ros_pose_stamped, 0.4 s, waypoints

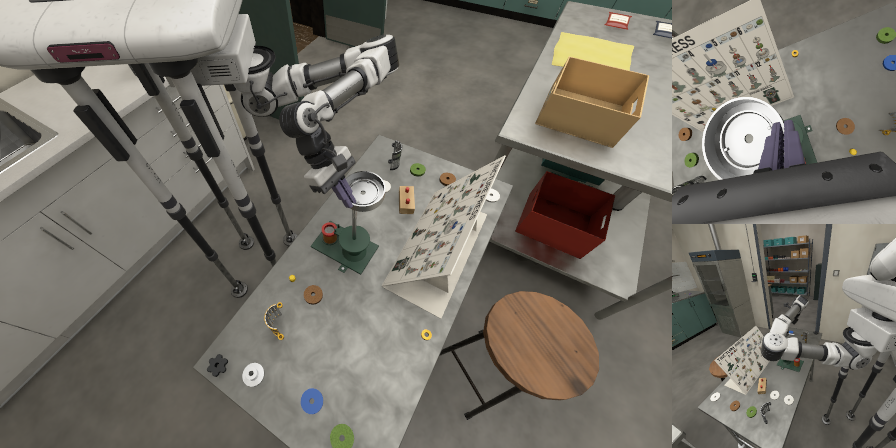R 489 -385 317, 43 -31 -85, -65 -76 -5, 4. Base. Camera 478 -847 928, -3 54 -84, 100 -2 -5
pose: {position: {x: 0.4888, y: -0.3854, z: 0.3172}, orientation: {x: 0.901, y: -0.338, z: 0.264, w: 0.070}}
gripper: {position: 0.0035}
base: {forward: 0.0000, left: 0.0000, turn_left: 0.000}

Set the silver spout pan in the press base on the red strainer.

pose: {position: {x: 0.4781, y: -0.3287, z: 0.3002}, orientation: {x: 0.876, y: -0.400, z: 0.256, w: 0.078}}
gripper: {position: 0.0000}
